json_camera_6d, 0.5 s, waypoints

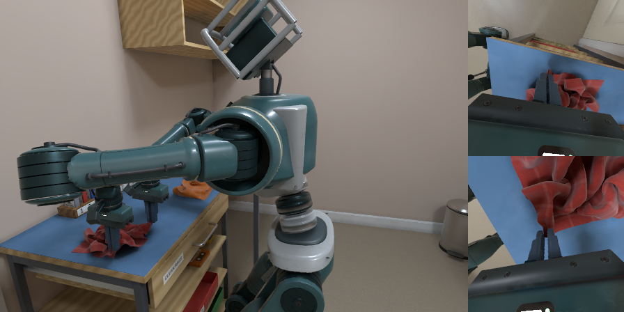R -277 210 970, -2 96 29, -96 -10 27, 8. L -339 251 809, -3 95 30, -96 -11 25, 2. Base. Camera 1303, -2 -96 -27
{"right": {"position": [-0.277, 0.210, 0.970], "rotation": [-0.289, 0.268, -0.919, -0.957, -0.104, 0.270], "gripper": 0.008}, "left": {"position": [-0.339, 0.251, 0.809], "rotation": [-0.276, 0.276, -0.921, -0.961, -0.113, 0.254], "gripper": 0.002}, "base": [0.000, 0.000, 0.000]}

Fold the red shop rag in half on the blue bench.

{"right": {"position": [-0.269, 0.133, 0.974], "rotation": [-0.287, 0.267, -0.920, -0.957, -0.052, 0.284], "gripper": 0.004}, "left": {"position": [-0.330, 0.170, 0.791], "rotation": [-0.277, 0.275, -0.921, -0.961, -0.052, 0.273], "gripper": 0.000}, "base": [0.000, 0.000, 0.000]}
